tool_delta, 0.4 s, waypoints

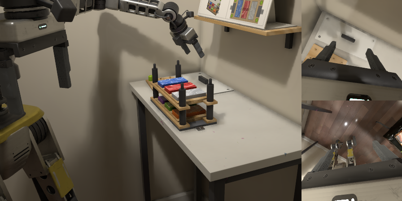R -186 170 488, 0 100 0, -37 0 -93, 110. L 165 314 1313, 47 84 26, 51 -2 -86, 84. Base. Camera 465, -2 37 93, 100 5 0

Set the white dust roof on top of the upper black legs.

L496488610488509522500 B500500500
